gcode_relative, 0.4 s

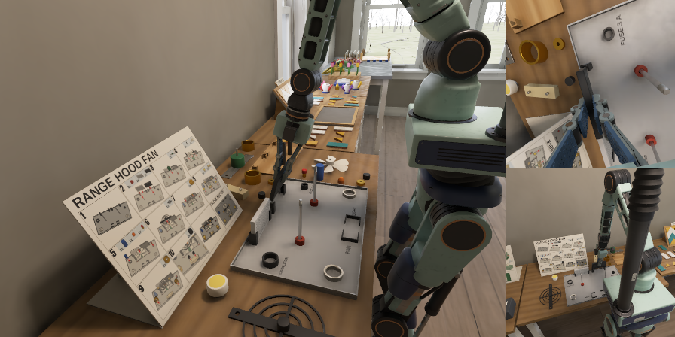R 425 86 110, 24 3 -97, -97 -2 -24, 11. Base. Camera 176 883 535, 35 -83 -44, -93 -37 -5

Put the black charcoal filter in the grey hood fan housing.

G91 G1 X-0.1 Y-1.7 Z-3.9 A0.0 B-0.2 C0.0 S0.0
